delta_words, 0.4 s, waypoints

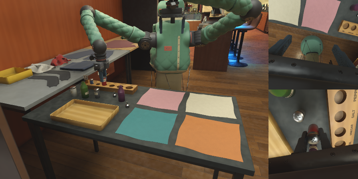R -221 404 1096, 0 100 0, 37 0 93, 30. L 206 122 1062, 0 100 0, -93 0 37, 110. Base. Camera 525, -2 41 91, 100 5 0

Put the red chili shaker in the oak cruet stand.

R left 34 up 1 away 60 tipaway 0 close 6 L right 0
